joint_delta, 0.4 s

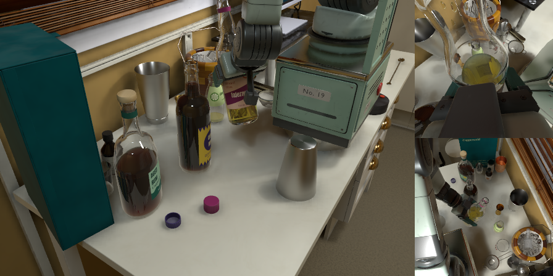R joints -76 38 4 135 -53 56 165, 183 171 185, 54 -54 -64, -63 -77 13, 78. Camera -230 866 534, 48 -68 -55, -82 -57 -1

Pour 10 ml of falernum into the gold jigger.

R441544447484511492528490
